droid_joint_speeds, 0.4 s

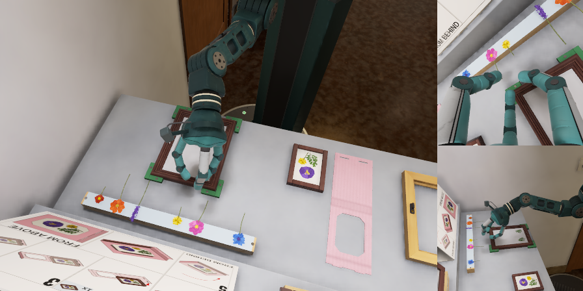R joints -21 10 92 41 -42 124, 549 249 91, 45 28 -85, -43 -76 -48, 32, tips 0 -24 153, 21 12 152, -21 12 152. Torso joints 779. Base. Camera 725 523 714, -36 -41 -84, -76 65 0

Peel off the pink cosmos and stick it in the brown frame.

[-0.11, 0.18, -0.27, 0.10, 0.03, -0.14, 0.78, 0.000, 0.000, 0.000, 0.000, 0.000, 0.000, 0.000, 0.000, 0.000, 0.000, -0.062, 0.002, -0.135]
